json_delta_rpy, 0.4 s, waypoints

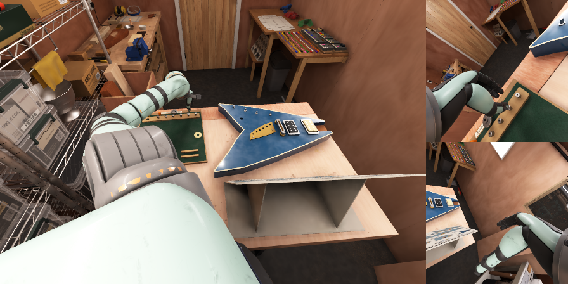R 340 38 574, 0 0 -100, 100 0 0, 81, tips 13 -10 103, 18 89 104, 3 90 105. L 276 722 68, 0 0 -100, -57 -82 0, 19, tips 13 -24 104, 20 -55 106, 6 -55 105. Base. Head 60 49. Camera 31 71 604, 32 57 -75, 87 -50 0

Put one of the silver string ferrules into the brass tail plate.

{"right": {"position": {"x": 0.3, "y": 0.2, "z": -0.1}, "thumb": {"thumb_x": 0.0, "thumb_y": 0.1, "thumb_z": 0.0}}, "left": {"position": {"x": 21.8, "y": -12.1, "z": -27.8}, "thumb": {"thumb_x": -0.4, "thumb_y": -0.1, "thumb_z": 0.2}, "index": {"index_x": 0.0, "index_y": -0.2, "index_z": 0.0}, "middle": {"middle_x": 0.0, "middle_y": -0.2, "middle_z": 0.1}}, "head": {"pan": -0.1, "tilt": -0.1}}
